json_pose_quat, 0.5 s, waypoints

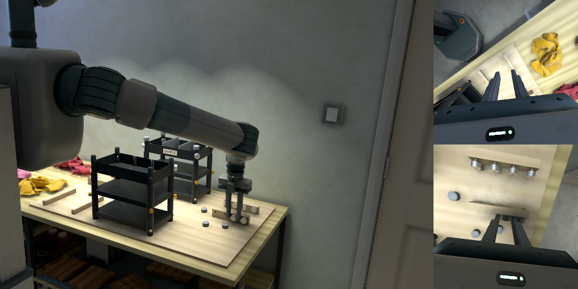R 698 -351 832, 6 0 -100, 0 -100 0, 34. L 462 418 1013, 0 0 -100, 42 91 0, 32. Base. Camera -626 -879 1511, 87 41 -26, 44 -90 5
{"right": {"position": [0.698, -0.351, 0.832], "rotation": [0.001, -0.999, 0.000, -0.032], "gripper": 0.034}, "left": {"position": [0.462, 0.418, 1.013], "rotation": [0.001, -0.215, -0.977, 0.001], "gripper": 0.032}, "base": [0.000, 0.000, 0.000]}

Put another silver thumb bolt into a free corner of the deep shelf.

{"right": {"position": [0.698, -0.350, 0.825], "rotation": [0.001, -1.000, -0.001, -0.031], "gripper": 0.000}, "left": {"rotation": [0.001, -0.216, -0.976, 0.000]}}
